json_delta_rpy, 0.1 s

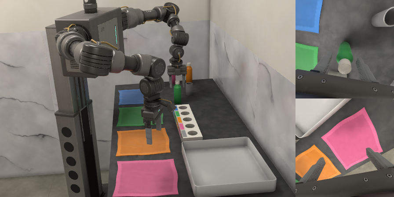R 461 -347 183, 0 0 -100, 0 -100 0, 110. L 361 395 115, 0 0 -100, 92 38 0, 64. Base. Camera 879 -1537 855, -32 87 -38, 94 32 -5

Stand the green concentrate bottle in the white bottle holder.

{"left": {"position": {"x": -0.3, "y": 0.4, "z": -10.8}}}
